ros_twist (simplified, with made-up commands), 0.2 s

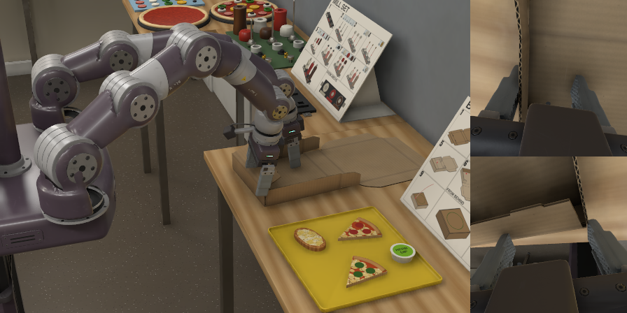R 505 38 1004, -10 21 -97, -5 -98 -20, 94. L 649 189 958, 17 3 -99, 2 -100 -3, 63. Base. Camera 42 -1386 1896, 24 84 -49, 96 -28 -1

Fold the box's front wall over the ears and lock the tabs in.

right_twist: {linear: {x: 0.007, y: 0.002, z: -0.004}, angular: {x: 0.02, y: 0.00, z: -0.01}}
right_gripper: {position: 0.094}
left_twist: {linear: {x: 0.004, y: 0.003, z: -0.003}, angular: {x: 0.00, y: 0.00, z: 0.00}}
left_gripper: {position: 0.062}
cmd_vel: {linear: {x: 0.002, y: 0.001}, angular: {z: 0.00}}
